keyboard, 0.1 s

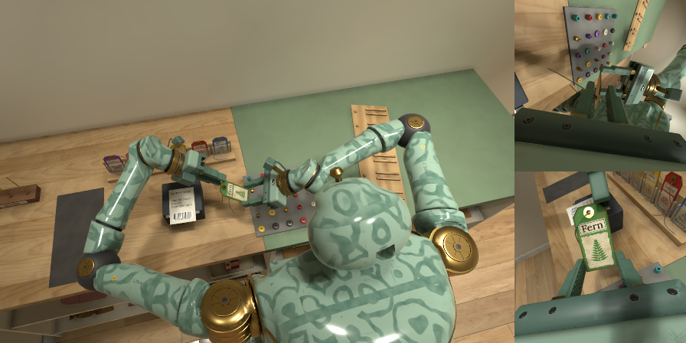R -9 835 411, -80 60 4, 5 1 100, 49. L -90 790 436, 82 58 -4, 57 -82 -3, 20. Base. Camera 964, 2 86 51, 100 -2 0

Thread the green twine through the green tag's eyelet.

R> a1 r1 x9 L> d3 f2 s1
